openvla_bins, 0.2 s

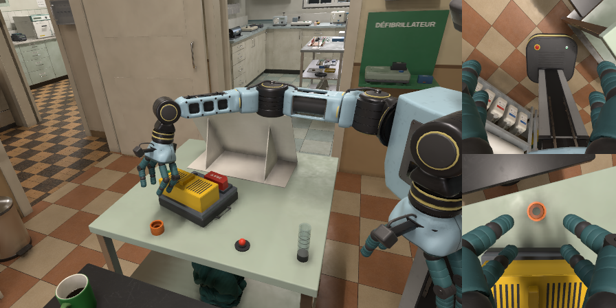R -215 91 861, -19 94 27, -81 -30 50, 48, tips 19 -32 131, 19 32 131, -19 32 131, -19 -32 131. L 267 182 446, 5 88 47, -39 -41 82, 112, tips 19 66 131, 19 -66 131, -19 -66 131, -19 66 131. Base. Camera 632, -5 -88 -47

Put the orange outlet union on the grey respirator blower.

120 161 137 120 148 136 112 128 128 128 128 128 128 128 128 128 128 128 128 128 128 128 128 128 128 255 128 128 128 128 128 128 128 128 128 128 128 128 128 128 128
